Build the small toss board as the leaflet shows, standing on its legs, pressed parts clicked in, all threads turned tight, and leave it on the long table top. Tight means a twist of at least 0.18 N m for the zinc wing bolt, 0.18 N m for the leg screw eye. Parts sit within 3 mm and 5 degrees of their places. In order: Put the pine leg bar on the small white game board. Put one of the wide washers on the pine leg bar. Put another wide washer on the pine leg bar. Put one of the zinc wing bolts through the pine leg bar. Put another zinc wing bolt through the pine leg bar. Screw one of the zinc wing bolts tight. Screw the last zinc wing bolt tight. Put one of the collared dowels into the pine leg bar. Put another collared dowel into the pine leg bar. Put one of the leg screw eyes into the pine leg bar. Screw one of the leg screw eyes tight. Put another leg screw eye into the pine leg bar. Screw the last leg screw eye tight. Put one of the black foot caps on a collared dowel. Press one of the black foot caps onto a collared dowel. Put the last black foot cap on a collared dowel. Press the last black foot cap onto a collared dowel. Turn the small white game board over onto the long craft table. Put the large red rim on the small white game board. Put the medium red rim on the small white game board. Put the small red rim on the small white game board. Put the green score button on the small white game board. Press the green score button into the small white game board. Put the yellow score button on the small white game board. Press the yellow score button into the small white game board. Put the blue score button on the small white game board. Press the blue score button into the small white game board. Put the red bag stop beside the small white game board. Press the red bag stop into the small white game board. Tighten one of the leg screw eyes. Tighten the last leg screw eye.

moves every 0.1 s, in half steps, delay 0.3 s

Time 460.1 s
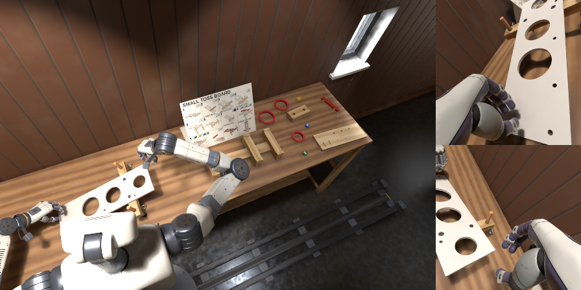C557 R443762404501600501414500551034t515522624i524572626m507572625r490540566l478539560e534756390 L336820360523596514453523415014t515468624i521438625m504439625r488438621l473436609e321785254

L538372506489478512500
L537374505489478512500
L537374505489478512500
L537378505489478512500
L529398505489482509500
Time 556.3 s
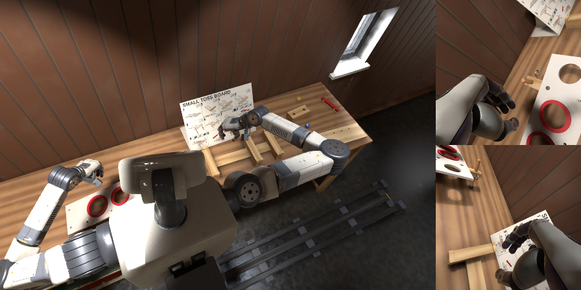C557 R528761436501600501407501536034t515522625i523571625m506571625r490540566l478539559e609695374 L394763381499600500482500402014t515467624i521439625m504439625r488438621l473436609e360737284

hold
hold
hold
hold
hold
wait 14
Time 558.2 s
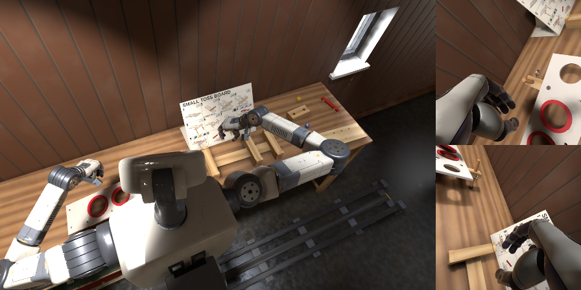C557 R528761436501600501407501536034t515522625i523571625m506571625r490540566l478539559e609695374 L394763381499600500482500402014t515467624i521439625m504439625r488438621l473436609e360737284

hold
hold
hold
hold
hold
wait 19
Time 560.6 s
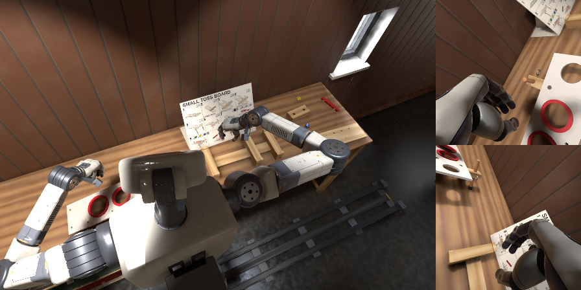C557 R528761436501600501407501536034t515522625i523571625m506571625r490540566l478539559e609695374 L394763381499600500482500402014t515467624i521439625m504439625r488438621l473436609e360737284

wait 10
L488516496502500499500
L475534490502500496500
L455562482503500491500
L439582476504500488500
L426596472506500487500e509484437
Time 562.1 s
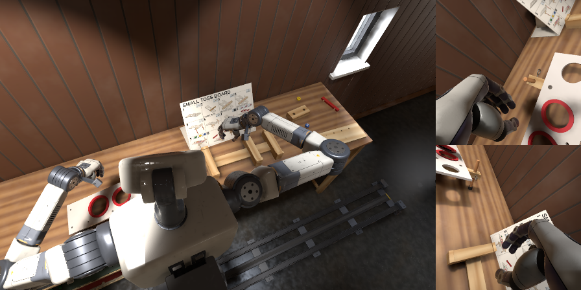C557 R528761436501600501407501536034t515522625i523571625m506571625r490540566l478539559e609695374 L393764381499600500482500402014t515467624i521439625m504439625r488438621l473436609e360737283

L424598471506500487500e510488450
L424598471506500487500e511496466
L426598472506500487500
L426598472506498487500
L426598472506498487500
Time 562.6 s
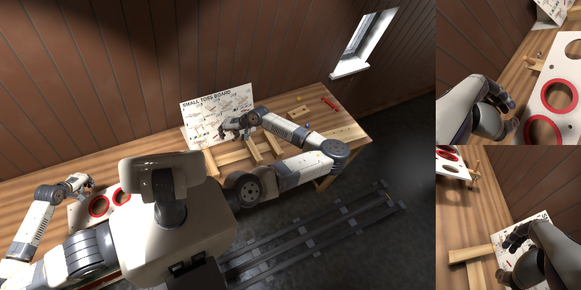C557 R528761436501600501407500536034t515522625i523571625m506571625r490540566l478539559e609695375 L378784375510599504482505402014t515467624i521439625m504439625r488438621l473436609e361733269

L426598472506500487500
L432594473505502489500
L449580481504500492500
L468566488503500493500
L488548496
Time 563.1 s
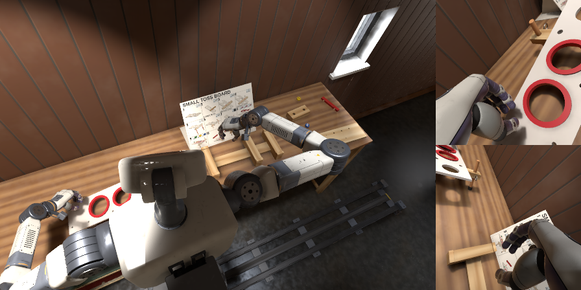C557 R528761436501600501407501536034t515522625i523571625m506571625r490540566l478539559e609694375 L359810368523597508484512402014t515467624i521439625m504439625r488438621l473436609e367740268

L500534500
L506526501
L507520503
L504516502
L504514502
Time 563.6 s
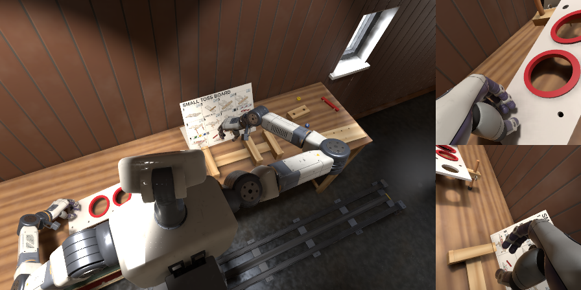C557 R528761436501600501407501536034t515522625i523571625m506571625r490540566l478539559e609694375 L352825366528595510485515402014t515467624i521439625m504439625r488438621l473436609e372749276

L503510501
L504510499
hold
hold
Lt500501500
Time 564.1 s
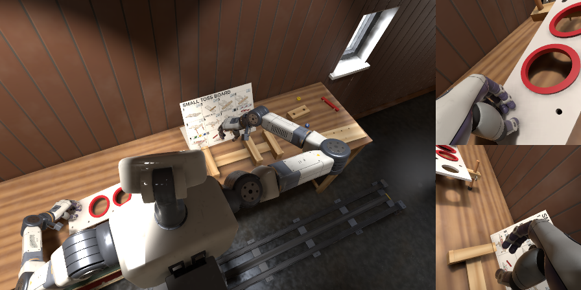C557 R528761436501600501407501536034t515522625i523571625m506571625r490540566l478539559e609694375 L353828366527596511485515402014t515467624i521439625m504439625r488438621l473436609e373750278

R499500503501498497500
R501500504500496493500
R501500504499496488500 Li499500500
R500500507500494486500
R498500508500492481500
R495502511499490477500
R487502513500486474500
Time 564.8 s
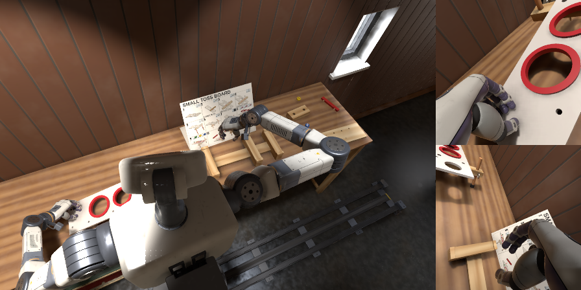C557 R529761436505600501406505534034t515522625i523571625m506571625r490540566l478539559e608693376 L353828366527596511485515402014t515468624i521439625m504439625r488438621l473436609e373750278

R480502513502484470500e462464561
R470504513502482470500e452472565 Li501499501
R459508508502482470500e443474569
R445510508505478471500e430478575
R432516502505476471500e419488577
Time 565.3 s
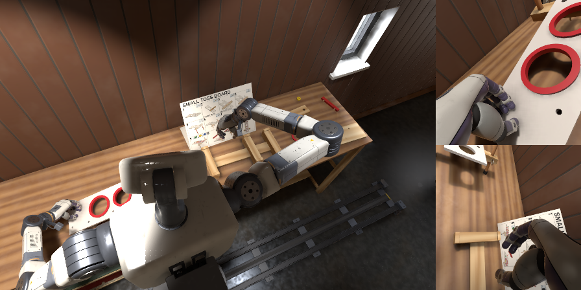C557 R528761439526597503406524524034t515522625i523571625m506571625r490540566l478539559e602684388 L353828366527596510485515402014t515468624i520439625m504439625r488438621l473436609e373750278

R416522493504476473500e406502579 Li500498500
R401526481503474476500e397516576 L504510499t500499500
R388532469502474482500e392528569
R378536454503472486500e387544561 Li500498501
R371538439502474492500e383556548 Lt499500501e502502503
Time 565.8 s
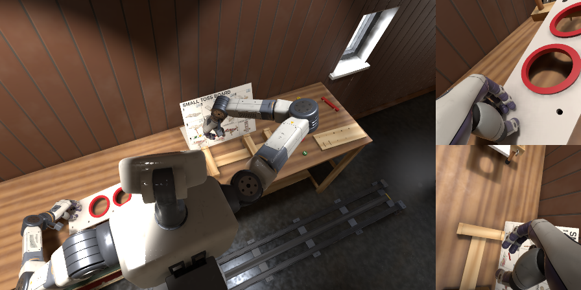C557 R514764440548587513412548507034t515522625i523571625m506571625r490540566l478539559e583680408 L353828366527596511485515402014t515468624i521440625m504439625r488438621l473436609e374750278

R368540424502476496500e380570536
R366536409498478501500e383580522
R366534395496480505500e384586510 Lt499500500i500498500
R372526386494482509500e389588495
R377518375493486512500e392588482 Li500498500
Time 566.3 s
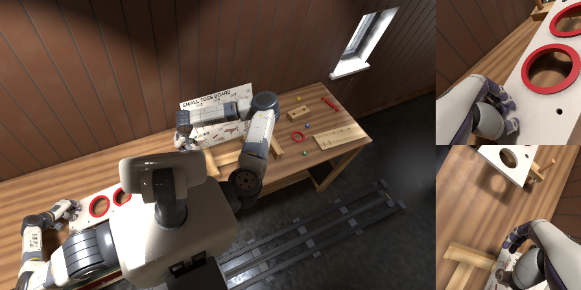C557 R483773427554580526419558489034t515522625i523571625m506571625r490540566l478539559e553692422 L353828366527596510485515402013t515467625i521439626m504439625r488438621l473436609e373750278

R387510373490490514500e401588470
R398500375488494515500e410582461
R409492380487496513500e418576456 Lt498501500
R421486387487498513500e426568450
R430482395486500514500e435560449
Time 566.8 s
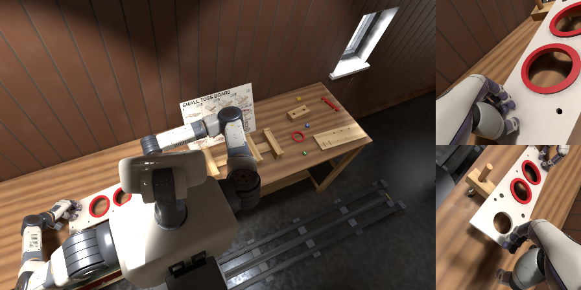C557 R450779397543585529418551474034t515522625i523571625m506571625r490540566l478539559e524715421 L353828366527596510485515402014t516467625i521438625m504439625r488438621l473436609e373750278

R441478407484502513500e445552450
R453476421487502509500e455544453 Lt498501500
R460478436488504508500e462536458
R470482451490502507500e472528466 Li500499501
R478486464493502504500e481520474
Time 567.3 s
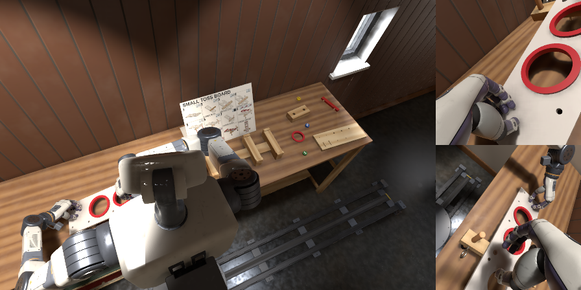C557 R430775369533593519413537468034t515522625i523571625m506571625r490540566l478539559e505732409 L353828366527596510485515402014t515467625i521438625m504439625r488438621l473436609e373750278

R487490480495502503500e487512484 Lt498501500i500499501
R494496492 Li500499500
hold
R498500501
hold
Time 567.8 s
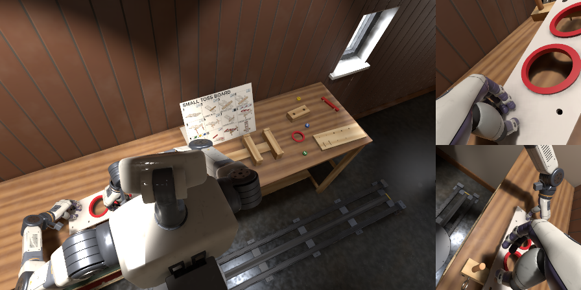C557 R422770356528595511410530468034t515522625i523571625m506571625r490540566l478539559e498738400 L353828366527596511485515402014t515468624i521439626m504439625r488438621l473436609e373750278

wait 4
R497502502
hold
Li501499501
hold
hold
R505518504t500499500i500501500m500501500 Li500498500
R512540507
R521570510
R527590511
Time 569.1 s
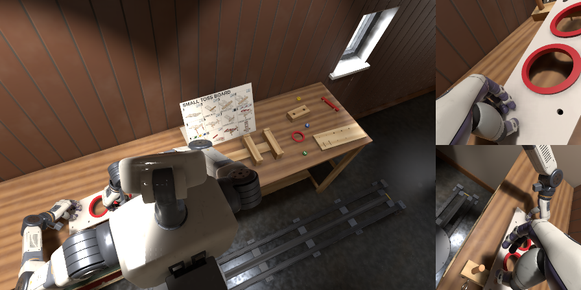C557 R422770356528595510410530468034t515522625i523571625m506571625r490540566l478539559e498738400 L353828366527596511485515402014t515468624i522439626m504439625r488438621l473436609e373750278

R524582511
R517558508
R507528503
R501510502
Lt500501501
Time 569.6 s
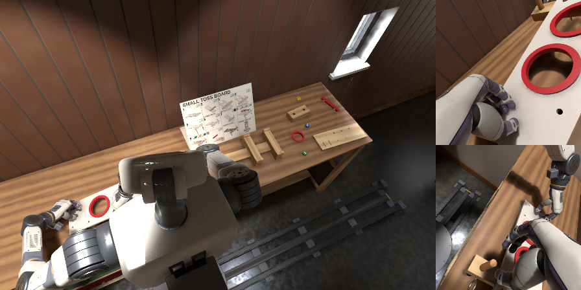C557 R427787358528595510410530468036t515521625i523572625m506572625r490540566l478539559e507745399 L353828366527596511485515402014t514468624i521439625m504439625r488438621l473436609e373750278

hold
hold
R499504503 Lt500502500i499499501
R501510502
R504520502
R507526503 Lt501502500
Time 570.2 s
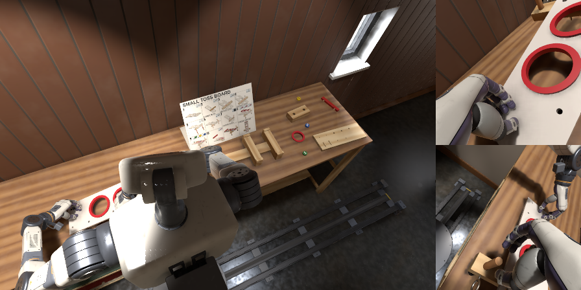C557 R428791358528595510410530468036t515521625i523572625m506572625r490540566l478539559e509746398 L353828366527596510485515402013t514467625i521438625m504439625r488438621l473436609e373750278

R508530504
R508530504 Li500498500
R505524504 Lt501500501
R504514502
R501506502 Lt501500501i501498501
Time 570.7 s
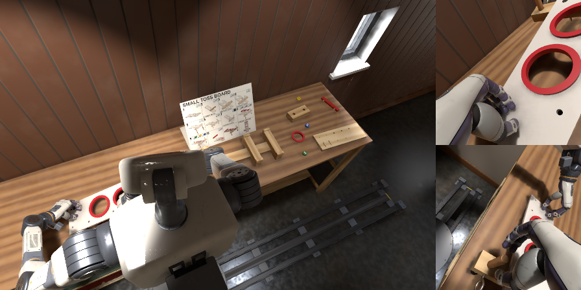C557 R430796359528595510410530468036t515521625i523572625m506572625r490540566l478539559e511748398 L353828366527596511485516402015t514469624i521440626m504439625r488438621l473436609e373750278

R498504501
hold
R498500501t500506500i500495500m500495500 Li500499500
hold
Rt500506500i500495500m500495500 Lt500501500
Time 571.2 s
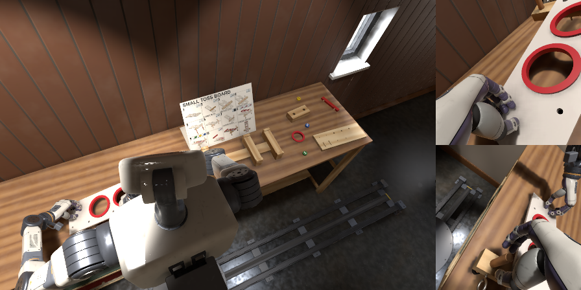C557 R431799359528595510410530468036t515521625i523572625m506572625r490540566l478539559e513749397 L353828366527596511485515402014t516467625i521438626m504439625r488438621l473436609e373750278

Rt500505500i500495500m500495500
Rt500505500i500495500m500495500 Lt500502500
Rt500505500i500495500m500495500
Rt500505500i500494500m500495500
Rt500505500i500494500m500495500
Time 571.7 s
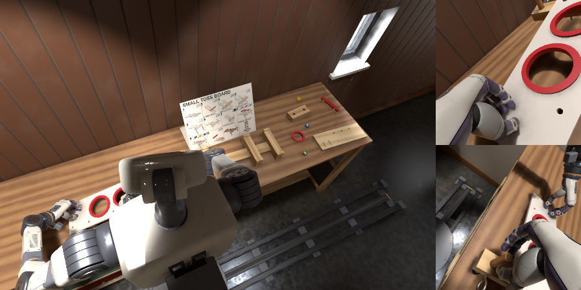C557 R431799359528595510410530468021t515529625i523565626m506565625r490540566l478539559e513749397 L353828366527596510485515402014t515467625i521438625m504439625r488438621l473436609e373750278

Rt500500499i500494500m500495500
Rm500495500
Rt500503499i500498499m500499499
Rt501510498i499497498m500498498r500500499
Rt502515497i499495498m500496498r500500497l501501498
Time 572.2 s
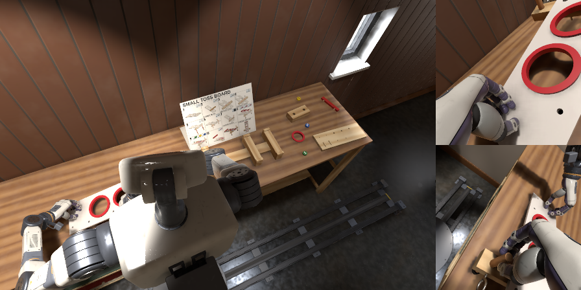C557 R431799359528595510410530468010t515532625i524558626m506558626r490540566l478539559e513749397 L353828366527596511485515402014t515468624i521438625m504439625r488438621l473436609e373750278

Rt502517495i499492497m500494497
Rr500500497l501501497 Lt499501500
Ri498492497r500500497
Rr500500497l500500498 Li500499500
Rr500500497l500500498
hold
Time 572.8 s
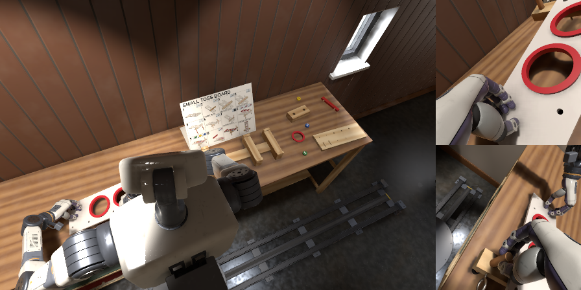C557 R431799359528595510410530468007t515535624i525557625m506557625r490540563l479540557e513749397 L353828366527596511485515402014t515468624i521439625m504439625r488438621l473436609e373750278

Rr500501497l500501498
Li500500501
Rr500501498l500501498 L503508498
R495502503 L499506498500500500500
R492502506500498500500r499501498l500501498 L494506499i500499500
